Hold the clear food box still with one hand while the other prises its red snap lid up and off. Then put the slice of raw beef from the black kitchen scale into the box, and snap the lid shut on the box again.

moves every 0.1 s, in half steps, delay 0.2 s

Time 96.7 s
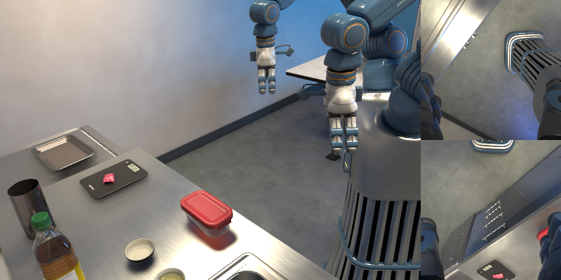C528 R535603539500600500489500401115t500428616i515570617m485570617e597522576 L560599434500600500511500599115t500572616i515429617m485429617e627513454

hold
R500504500 L500504500
R500514500e500514500 L500514500e500514500
R500528500e502530500 L502528500e502530500
R502540500e500540500 L502540500e500540500
R502548500e498542500 L500548500e496542499
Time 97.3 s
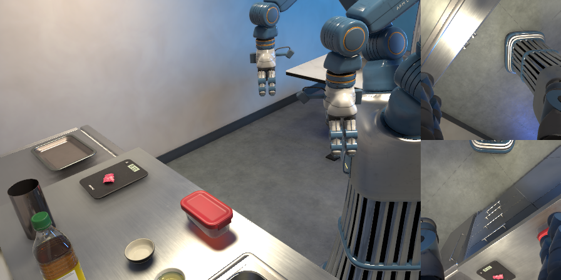C528 R535606539500600500489500401115t500428616i515570617m485570617e597525576 L560602434500600500511500599115t500572616i515429617m485429617e627517454

R500548500e498542500 L500548500e496542499
R500540500e500540500 L500540500e500540500
R500536500e500538500 L502536500e502540500
R502536500e500538500 L502536500e502538500
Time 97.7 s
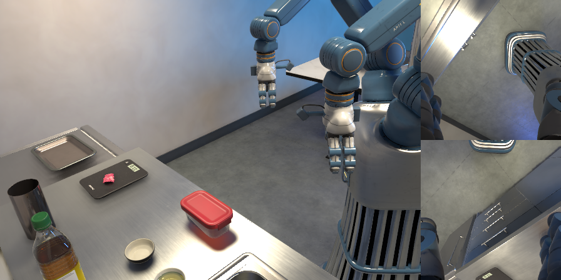C528 R535617539500600500489500401115t500428616i515570617m485570617e596534576 L559613434500600500511500599115t500572616i515429617m485429617e627526454

R502538502e500538500 L500538500e500538502
R500540502e500540500 L500540500e500540500
R500540500e500540500 L500538500e500540500
R500538500e500540500 L500538500e500540502
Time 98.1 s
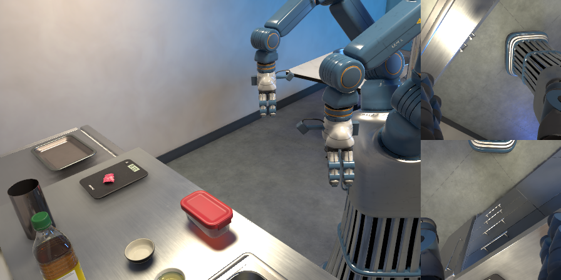C528 R535625539500600500489500401115t500428616i515570617m485570617e597543576 L559622434500600500511500599115t500572616i515429617m485429617e627535454

R502536500e500540500 L502538500e502540500
R502532500e502538502 L502532502e504540501
R500520500e504530501 L500520500e505530503
Le502514502
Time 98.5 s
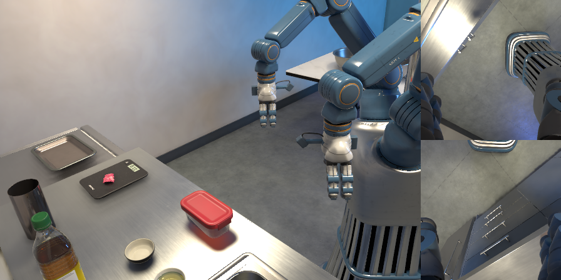C528 R535634539500600500489500401115t500428616i515570617m485570617e597552576 L559630434500600500511500599115t500572616i515429617m485429617e627544454

hold
hold
hold
hold
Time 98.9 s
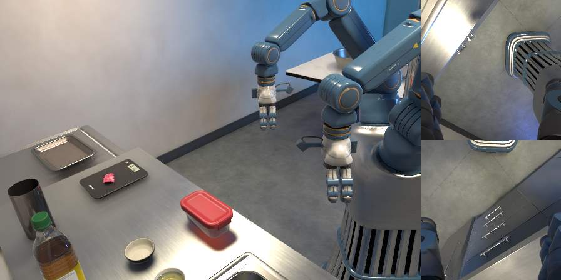C528 R535634539500600500489500401115t500428616i515570617m485570617e597554576 L559631434500600500511500599115t500572616i515429617m485429617e627545455

R495508491494508497500t500502500i500496500m500496500 L493502505500502500500
R489514481485518492500t500505500i500495500m500495500 L485504508500504500500
R486518474480522489500 L475506510500506502500
R484522472480526489500t500504500i500496500m500496500 L469506512500508502500
R484522470478526489500t500501500i500499500m500499500 L464508517498510500500
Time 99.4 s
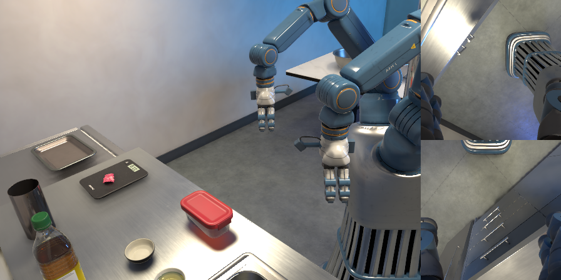C528 R533637536504600493480493402112t500431616i515566618m485566618e593556576 L557631435500600500513500599115t500572616i515429617m485429617e625546454

R484520472478526487500t500507502i500494501m500494501 L456510520498512500500
R484522472478526487500t500501500i500499500m500499500 L449510523500514502500
R484522472478526489500t500506502i500496501m500496501 L447512524500514502500
R486520472478526489500t500499499i500501499m500501499 L445512524498514502500
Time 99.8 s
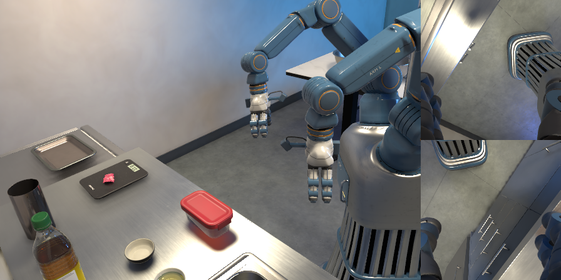C528 R529641530510596475460481411104t500436617i515563618m485563618e587562577 L548633439499600499521501598115t500572616i515429617m485429617e617548452

R486520470478526489500t500501500i500499500m500499500 L443512526499516504500
R484522472478526487500t500505501i500496501m500496501 L443512526499516504500
R484522472478526487500t500498499i500501499m500501499 L443512526498516502500
R484522472478526489500i500502499m500502499 L443512524498516502500
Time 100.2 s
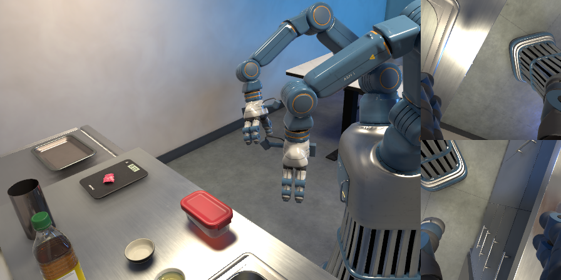C528 R526646523512590457440472425102t500437617i515562618m485562618e582567579 L535636445497600499533502594115t500572616i515429617m485429617e606551452

R484520472478526489500 L443512524500516502500
R486520472478526489500t500498499 L443512526500516502500
R486520472478528489500 L443514524499514504500
R486520472478528489500 L443512524499514504500
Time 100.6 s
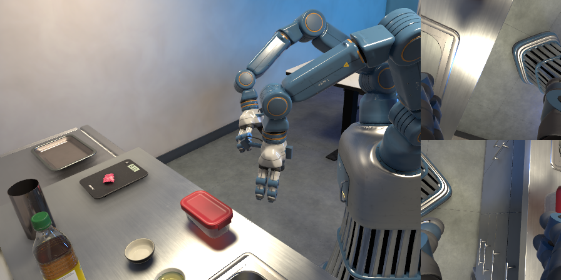C528 R522651517510580441424468444104t500436616i515562617m485562617e577573582 L522639450496600499544503590115t500572616i515429617m485429617e595557452

R486522472478526487500 L443512526498516502500
R484522470478526487500 L443512526498516502500
R484522470478526489500 L443512524498516502500
R486520472478526489500 L443512524500516502500
